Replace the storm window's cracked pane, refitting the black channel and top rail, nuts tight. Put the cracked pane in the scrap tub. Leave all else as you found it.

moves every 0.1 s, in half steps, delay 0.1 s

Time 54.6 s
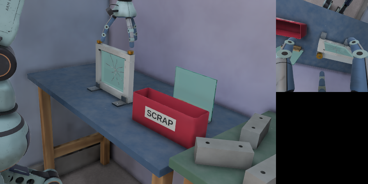C522 R491559534500600499457500590142t500418647i571541647m429541647e412482498

hold
B501498500
B503493500
B505487500
B507480500
B510475500
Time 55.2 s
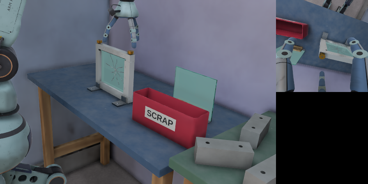C522 R495559530500600499457501590142t500418647i571541647m429541647e416482494

B512471500
B513468501
B513466501
B513466500
B513467500
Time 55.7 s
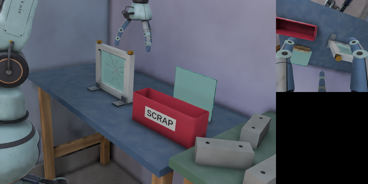C522 R509559517500600499457500590142t500418647i571541647m429541647e430482481

B512470500
B510474500
B508479500
B506485501
B504491500
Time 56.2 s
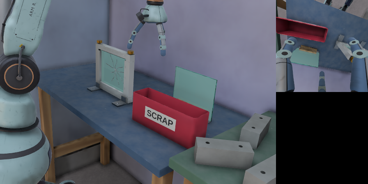C522 R519559507500600500457500590142t500418647i571541647m429541647e441483472

hold
hold
R495500506500512500500t500502500i498499500m502499500 B500500500
R494500511500526500500t500512500i490494500m510494500
R491500516500540500500
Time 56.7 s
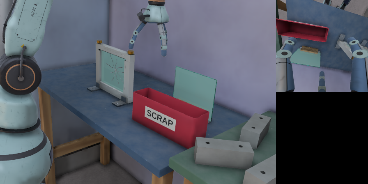C522 R519559508500600499466500594140t500422647i568539647m432539647e442482471

R486500522500552500500t500510500i491495500m509495500
R483500525500558500500t500507499i491495499m509495499
R485500523500558500500t500506500i491495500m509495500
R486502522502558501500t500505500i491495500m509495500
R485502523502558501500t500506500i490494500m510494500
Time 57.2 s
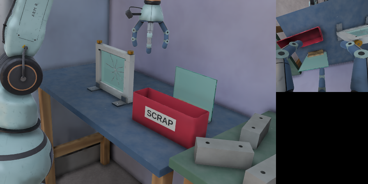C522 R515559514500600500518501598108t500435647i553530647m447530647e441482472

R485502523500558500500t500507500i490494500m510494500
R485504523500556500500t500508500i490494500m510494500
R485504523500558500500t500508500i490494500m510494500
R486504525502558501500t500508500i490494500m510494500
R487504523502558501500t500508500i489494500m511494500
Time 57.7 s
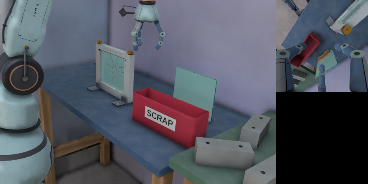C522 R511560521500600500567500574079t500447647i539522647m461522647e441482472

R485504523500558500500t500508500i489494500m511494500
R485506523500556500500t500511500i489494500m511494500
R485506523500558500500t500512500i495497500m505497500
R486506522500558500500t500512500i495497500m505497500
R485506523502558501500t500512500
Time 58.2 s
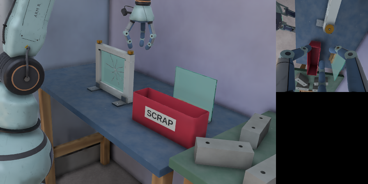C522 R507562528500600499596500527050t500462647i527515647m473515647e441483474

R485506523502558501500t500504499i493496498m507496498
R485508523500558500500t500513496i481489492m519489492
R486508522500558500500t500504499i496497498m504497498
R486508525500558500500t500512497i490494496m510494496
R486508525500558500500t500497502i511506504m489506504
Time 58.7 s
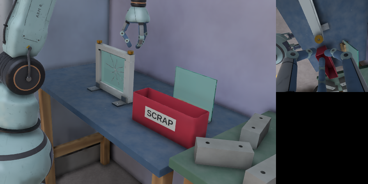C522 R503564534500600499596500472024t500475645i515509643m485508643e441483476

R485508523503558500500t500497502
R485510523503558500500
R486510522500556500500
R488508519499546502500
R492504514500532500500
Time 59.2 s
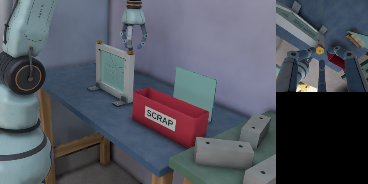C522 R499566540500600499570500428040t500472647i524514646m476514646e442484478

R495502506500516500500
hold
hold
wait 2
R500502500
R500504497
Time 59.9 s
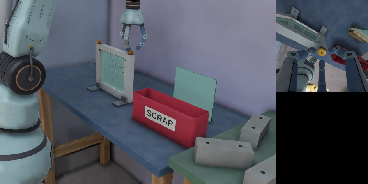C522 R499567541500600499564500423040t500472647i525514646m475514646e442484478

R498506496
R498508496
R500510497
R498510499
R498510499
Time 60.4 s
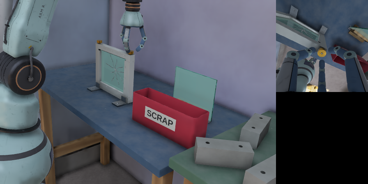C522 R498569540500600499564500423040t500472647i525514646m475514646e442484478

R500510500
R500510500
R500510500
R500510500
R500510500
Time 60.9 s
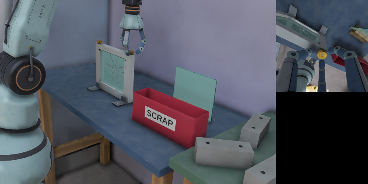C522 R498571540500600500564500424040t500472646i525514646m475514646e442484478

R500500500
hold
hold
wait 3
R500498500t500505500i496498500m504498500
R500494500
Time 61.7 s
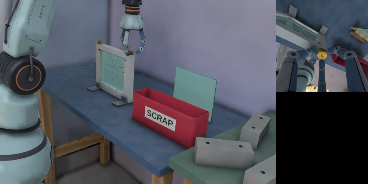C522 R498571540500600500564500424040t500472647i524514646m475514646e442484478

Rt500505500i496498500m504498500
Rt500505500i496498500m504498500
Rt500505500i496498500m504498500
Rt500505500i496498500m504498500
Rt500505500i496498500m504498500
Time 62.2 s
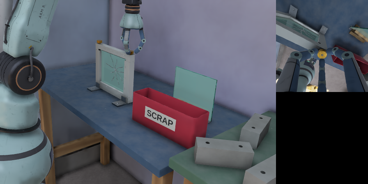C522 R498571540500600499564500424026t500480647i519511647m481511647e442484478

Rt500500499i500499500m504498500
R501500498t500499499m504497500
Rt500505498i494497498m504497498
R500500500500494500500t500510496i489494495m508495495
R500500500501454498500t500508498i492497497m505498497
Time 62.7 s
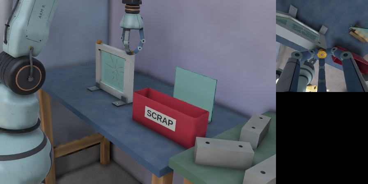C522 R498571540500600499566500425022t500481647i517510647m484509647e442484478

R500500500501412498500t500508497i492495496m506497496
R500500500500392500500t500509497i492493496m509497496
R501500498500390500500i491492495m510496495
R501500498500386500500t500510496i490491494m512495495
R502500501498388499500t500511495i488490493m513494494
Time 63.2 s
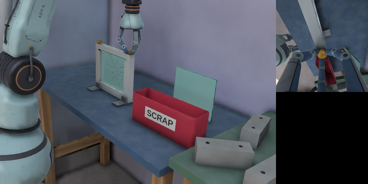C522 R498571540500600500599500511021t500482647i517510646m484509646e442484478

R502500501498390499500t500512495i487490493
R500498500500390500500m513494493
R500498500500390500500
R500500500500386500500t500511495
R499500502500386500500
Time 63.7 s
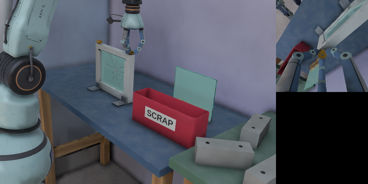C522 R498571540500600500539500592021t500482647i516510646m484509646e442484478

R499498502500390500500
R499498502501388498500
R499500502501390498500
R500500500498390499500
R499500502498390499500
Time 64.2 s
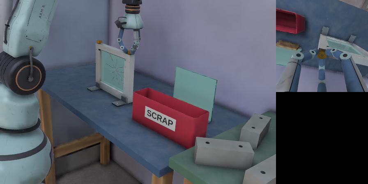C522 R499571540500600500439500579021t500482647i516510646m484509646e442484478

R497498500500390500500
R498498499500388500500
R498500499500390500500i489490494m514495494
R498500499501390498500
R498500499501386498500
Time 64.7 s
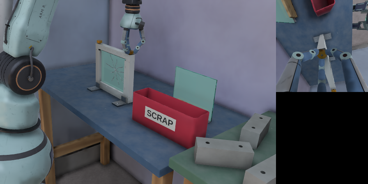C522 R498571541500600500401500486021t500482647i516510646m484509646e442484478

R498500499500396500500
R498500499500436500500
R498500499500476500500
hold
hold
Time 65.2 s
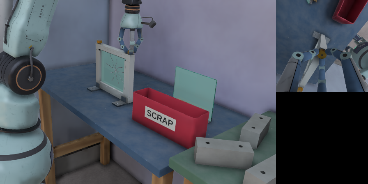C522 R498571541500600500420500440021t500482647i516509646m484509646e442484478

R500500497500504500500t500509496i491492495m510496495
R501500498500514500500t500503499i497497499m503499499
R501502498500554500500t500499500i501501500m499500500
R501502498499596502500t500497500i503502500m497501500
R498500499499616502500t500495500i504503500m496502500
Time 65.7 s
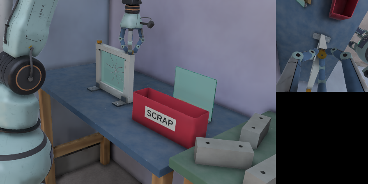C522 R498571540500600500403500475025t500479647i518510647m482510647e442484478

R500500500500618500500t500494500i505503500m495503500
R500500500500618500500t500496500i503502500
R500500500502618501500m498502500
R500500500502616501500
R500500500500616500500
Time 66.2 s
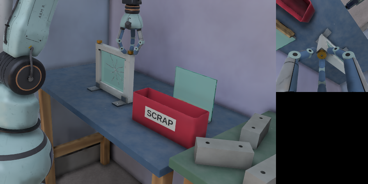C522 R498571540500600500435500576035t500474647i522513647m478513646e442484478

R500500500499618502500
R500500500499618502500
R500500500500616500500
R500500500500618500500
R500500500502616501500
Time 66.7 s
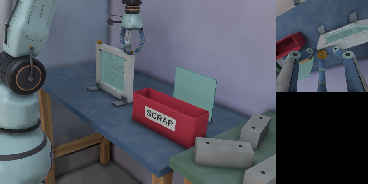C522 R498571540500600500541500591035t500474647i522513647m478513646e442484478

R500500500502616501500
R500500500500618500500
R500500500500618500500
R500500500500618500500
R500500500502618501500
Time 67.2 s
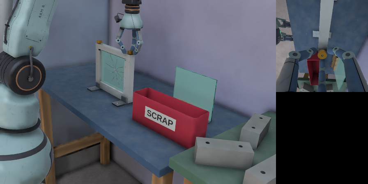C522 R498571540500600500600500503035t500474647i522513647m478513646e442484478

R500500500502618501500
R500500500500616500500
R500500500499616502500
R500500500500616500500
R500500500500616500500
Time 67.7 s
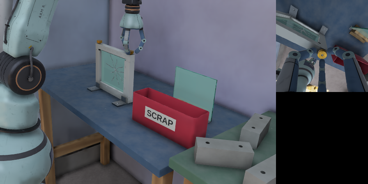C522 R498571540500600500546500411035t500474647i522513647m478513646e442484478

R500500500502618501500t500506499i496497500m504497500
R500500500500620500500
R500500500500608500500t500506500i496498500
R500500500500564500500t500505500i495498500m504498500
R500500500500512500500t500499500i495498500m504498500
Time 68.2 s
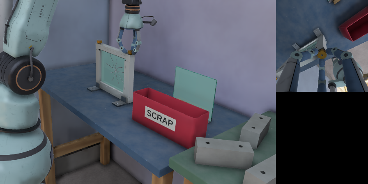C522 R498571540500600500455500411024t500480647i518510647m482510647e442484478

R500500500500450500500i495497500m504498500
R500500500500404500500t500502499i498499499m501500499
R500500500500384500500t500507498i494496496m506497497
R500502500500382500500t500512496i489493493m511495494
R500500500500382500500t500513495i485490492m514493493
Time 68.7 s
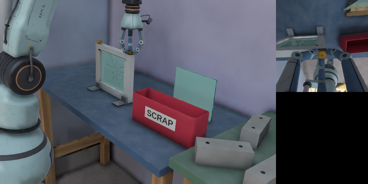C522 R498571540500600500534500406021t500481646i516510647m484508646e442484478

R500500500500384500500m514493493
R500500500501384498500t500511495
R500500500501384498500
R500500500498380499500
R500500500498380499500
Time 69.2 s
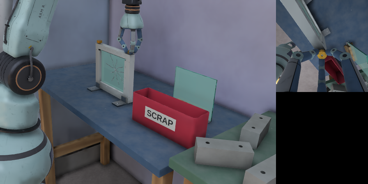C522 R498571540500600500599500488020t500482646i515510647m484508646e442484478

R500500500500380500500
R500500500500382500500
R500500500500384500500
R500500500500382500500
R500500500500384500500m514494493
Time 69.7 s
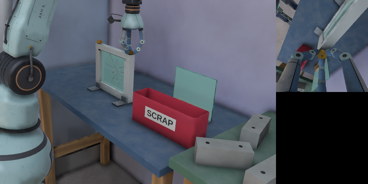C522 R498571540500600500553500585020t500482646i515510647m484508646e442484478

R498500499498382499500
R498500499500382497500
R500500500500382500500
R500500500500384500500
R498500499500384500500
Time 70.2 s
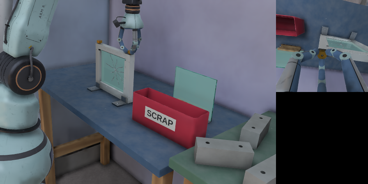C522 R498571540500600500447500585020t500482646i515511647m484509646e442484478

R498500499500382500500i487491493m515495493
R498500499500382500500
R498500499501382498500
R498498499501382498500
R498496499498382499500
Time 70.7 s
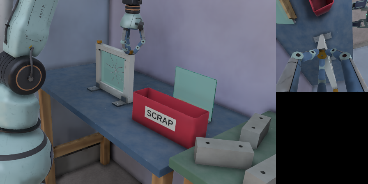C522 R498570540500600500401500489020t500482646i515510647m484509646e442484478

R498496499498392499500
R498496499500432500500
hold
R498496499500496500500
hold
